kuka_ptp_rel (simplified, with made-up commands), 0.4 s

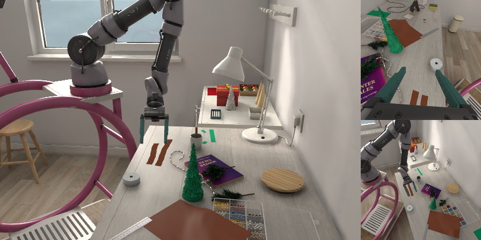R joints 44 52 -10 143 -133 52 10, 284 -484 129, -47 -57 -68, -77 64 0, 80. Camera -338 -1429 646, 58 73 -36, 78 -63 -1

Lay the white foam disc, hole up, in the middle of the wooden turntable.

PTP_REL {A1 6.66, A2 6.48, A3 -1.40, A4 -1.43, A5 -5.03, A6 2.09, A7 5.86}
